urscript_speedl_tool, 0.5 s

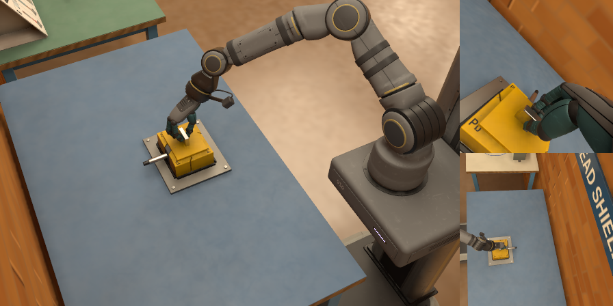R -119 1004 888, 0 100 -5, -89 -2 -45, 6, tips 13 30 104, 18 48 105, 3 48 105. Base. Camera 1082, 0 77 64, 100 0 0

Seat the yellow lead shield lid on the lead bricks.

speedl(in_tool([-0.001, 0.000, 0.008, 0.00, 0.00, 0.00]), a=5)
rq_move(235)
set_thumb([-0.007, -0.066, 0.035])
set_index([0.003, 0.048, 0.024])
set_middle([-0.001, 0.024, 0.012])
set_base([0.000, 0.000, 0.000])
